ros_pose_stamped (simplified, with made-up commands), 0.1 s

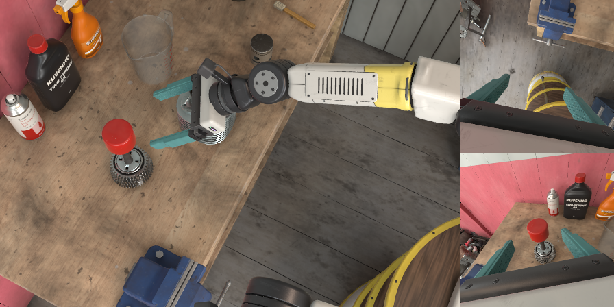R 853 -13 1146, 73 37 -57, 45 -90 0, 96. L 499 285 1250, 0 0 -100, 0 -100 0, 110. Camera 507 380 2155, 17 -35 -92, -89 -45 1
right_pose: {position: {x: 0.8533, y: -0.0126, z: 1.1464}, orientation: {x: -0.863, y: -0.203, z: -0.450, w: 0.106}}
right_gripper: {position: 0.0961}
left_pose: {position: {x: 0.4987, y: 0.2852, z: 1.2502}, orientation: {x: 1.000, y: 0.000, z: -0.001, w: 0.000}}
left_gripper: {position: 0.1100}

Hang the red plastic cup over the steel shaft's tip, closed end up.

finished: true
